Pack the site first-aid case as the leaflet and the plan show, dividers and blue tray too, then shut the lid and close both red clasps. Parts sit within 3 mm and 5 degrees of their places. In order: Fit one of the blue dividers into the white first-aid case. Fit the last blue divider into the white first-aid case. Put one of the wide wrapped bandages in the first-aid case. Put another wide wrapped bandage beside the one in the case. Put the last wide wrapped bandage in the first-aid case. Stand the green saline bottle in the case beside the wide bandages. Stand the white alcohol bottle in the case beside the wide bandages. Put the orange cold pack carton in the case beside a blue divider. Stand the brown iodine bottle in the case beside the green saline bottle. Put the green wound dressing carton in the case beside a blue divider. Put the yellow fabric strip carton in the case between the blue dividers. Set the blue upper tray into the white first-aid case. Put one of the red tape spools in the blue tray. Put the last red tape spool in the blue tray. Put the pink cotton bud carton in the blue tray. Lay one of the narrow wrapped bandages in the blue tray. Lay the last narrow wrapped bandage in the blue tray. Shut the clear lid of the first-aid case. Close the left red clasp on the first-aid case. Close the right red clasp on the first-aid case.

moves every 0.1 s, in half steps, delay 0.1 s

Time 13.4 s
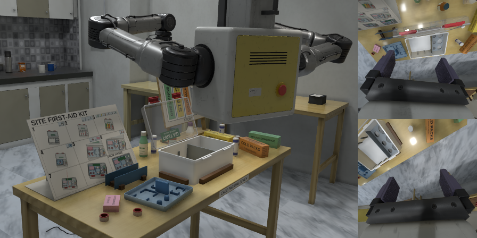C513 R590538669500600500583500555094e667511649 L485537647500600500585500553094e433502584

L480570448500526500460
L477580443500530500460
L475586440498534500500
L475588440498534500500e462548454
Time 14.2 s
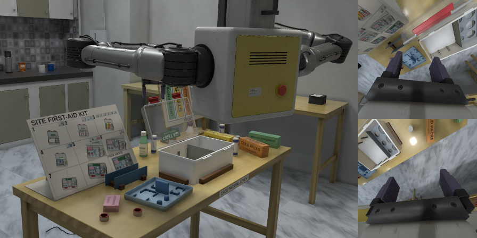C513 R590538669500600500584500555094e667511649 L476569625500600500599500513059e418520567

L473588444500534500500
L475586444498534500500
L475588442498536500500e482538446
L475588442500536500500e485536445
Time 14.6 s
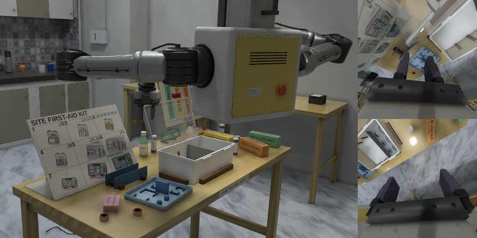C513 R590538669500600500584500555094e667511649 L470587613500600500599500488036e413531556

L473588444500536500500e487534445
L473588442500536500500e491534446
L473586444500534500500
L475586444500534500500
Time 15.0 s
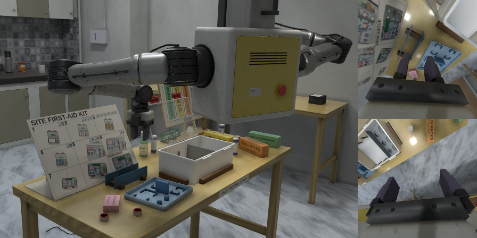C513 R590538669500600500584500555094e667511649 L465606601500600500593500462036e410538545

L476578449500532500500
L480566456500526500500
L485546470501518502500
L492530482500512502500
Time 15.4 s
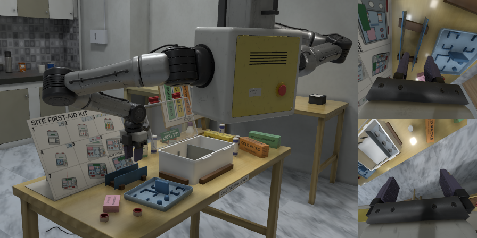C513 R590538669500600500583500555094e667511649 L460622591501600500582499443036e409544535

L496514493500506500500
L499504498
hold
hold
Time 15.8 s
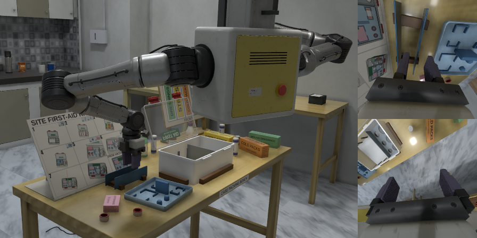C513 R590538669500600500584500555094e667511649 L459626588500600500579500438036e409545533

hold
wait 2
L500508500500500500481
L500518500
L502530500
